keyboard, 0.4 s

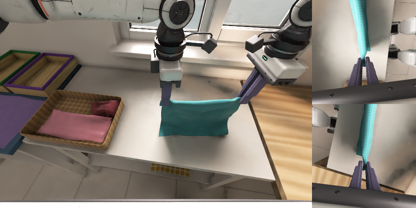R 293 337 287, 0 100 -1, -3 1 100, 11. L 31 337 280, 0 100 -1, 3 -1 -100, 11. Base. Head 0 52. Camera 1297, 0 79 61, 100 0 0

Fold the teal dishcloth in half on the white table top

R> a2 f70 w60 x5 L> a1 f69 w60 x6
